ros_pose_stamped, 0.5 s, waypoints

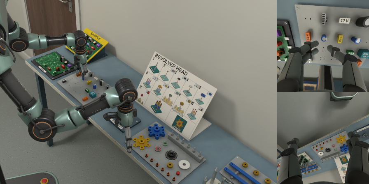R 509 -358 243, 0 0 -100, 0 100 0, 126, tips 0 -75 146, 12 74 147, -12 74 147. L 453 346 58, -2 3 -100, 43 -90 -4, 22, tips 0 20 146, 12 -19 147, -12 -19 146. Base. Camera 229 -1244 1245, 27 72 -64, 95 -30 6
right_pose: {position: {x: 0.5095, y: -0.3582, z: 0.2431}, orientation: {x: 0.000, y: -1.000, z: 0.000, w: 0.001}}
right_gripper: {position: 0.1261}
right_thumb: {thumb_x: 0.0000, thumb_y: -0.0749, thumb_z: 0.1456}
right_index: {index_x: 0.0115, index_y: 0.0736, index_z: 0.1467}
right_middle: {middle_x: -0.0115, middle_y: 0.0736, middle_z: 0.1467}
left_pose: {position: {x: 0.4528, y: 0.3459, z: 0.0575}, orientation: {x: -0.975, y: -0.223, z: 0.007, w: 0.017}}
left_gripper: {position: 0.0222}
left_thumb: {thumb_x: 0.0000, thumb_y: 0.0202, thumb_z: 0.1456}
left_index: {index_x: 0.0115, index_y: -0.0190, index_z: 0.1467}
left_middle: {middle_x: -0.0115, middle_y: -0.0193, middle_z: 0.1463}
base: {forward: 0.0000, left: 0.0000, turn_left: 0.000}

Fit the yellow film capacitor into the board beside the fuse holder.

right_pose: {position: {x: 0.5093, y: -0.3585, z: 0.2430}, orientation: {x: 0.000, y: -1.000, z: 0.000, w: 0.001}}
left_pose: {position: {x: 0.4906, y: 0.3045, z: 0.0486}, orientation: {x: -0.975, y: -0.219, z: 0.004, w: 0.021}}
left_gripper: {position: 0.0225}
left_thumb: {thumb_x: 0.0000, thumb_y: 0.0198, thumb_z: 0.1456}
left_index: {index_x: 0.0115, index_y: -0.0195, index_z: 0.1466}
left_middle: {middle_x: -0.0115, middle_y: -0.0194, middle_z: 0.1463}
base: {forward: -0.0001, left: -0.0001, turn_left: -0.001}
